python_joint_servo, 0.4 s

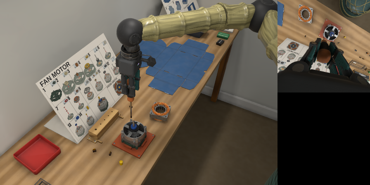R joints 96 63 87 114 -87 -91 43, 673 -317 254, 2 0 -100, -14 99 0, 27. Torso joints 698. Camera 277 323 921, 36 -64 -68, -87 -50 0
arm.servo_j([1.673, 1.095, 1.526, 1.987, -1.523, -1.584, 0.749])
arm.gripper.move(0.027)
torso.move(0.698)

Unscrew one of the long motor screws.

arm.servo_j([1.685, 1.090, 1.512, 1.987, -1.521, -1.590, 1.562])
arm.gripper.move(0.000)
torso.move(0.697)
